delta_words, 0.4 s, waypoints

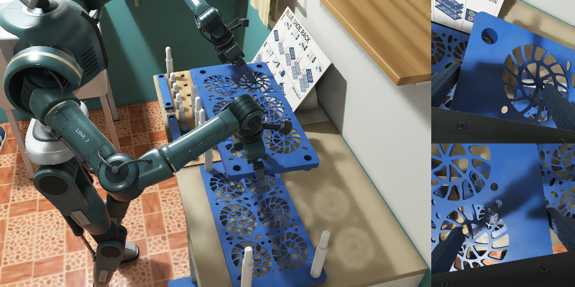R 93 814 811, 15 95 28, 21 25 -95, 110. L 91 814 1195, 54 84 -7, 24 -23 -94, 110. Base. Camera 1086, -1 69 73, 100 1 0

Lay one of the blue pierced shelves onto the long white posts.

R right 8 up 1 near 88 tipaway 1 ccw 1 L right 8 up 2 near 109 tipnear 1 cw 1 close 1 B500500500
